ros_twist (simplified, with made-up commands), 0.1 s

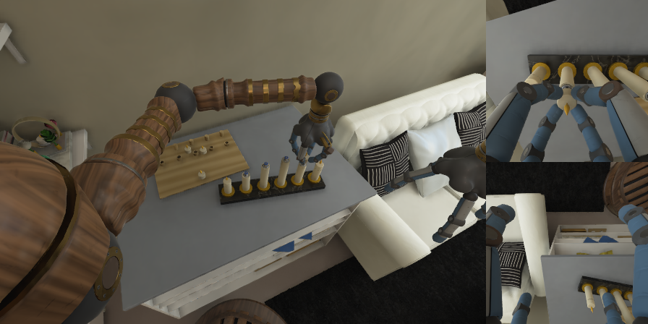R 584 -340 278, 2 -1 -100, 0 100 -1, 195, tips 0 -110 179, 109 0 179, 0 109 179, -109 0 179. L 698 15 188, 0 0 -100, -97 22 0, 25, tips 0 23 179, 23 0 179, 0 -22 179, -22 0 179. Base. Head 22 50. Camera 109 26 805, 59 24 -77, 37 -93 0

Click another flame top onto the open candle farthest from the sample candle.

right_twist: {linear: {x: 0.000, y: 0.000, z: 0.000}, angular: {x: 0.00, y: 0.00, z: 0.00}}
right_gripper: {position: 0.195}
right_thumb: {thumb_x: 0.000, thumb_y: 0.000, thumb_z: 0.000}
right_index: {index_x: 0.000, index_y: 0.000, index_z: 0.000}
right_middle: {middle_x: 0.000, middle_y: 0.000, middle_z: 0.000}
right_ring: {ring_x: 0.000, ring_y: 0.000, ring_z: 0.000}
left_twist: {linear: {x: 0.000, y: -0.002, z: -0.036}, angular: {x: 0.00, y: 0.00, z: 0.00}}
left_gripper: {position: 0.010}
left_thumb: {thumb_x: 0.000, thumb_y: 0.000, thumb_z: 0.000}
left_index: {index_x: 0.000, index_y: 0.000, index_z: 0.000}
left_middle: {middle_x: 0.000, middle_y: 0.000, middle_z: 0.000}
left_ring: {ring_x: 0.000, ring_y: 0.000, ring_z: 0.000}
cmd_vel: {linear: {x: 0.000, y: 0.000}, angular: {z: 0.00}}
head: {pan: 0.00, tilt: 0.00}
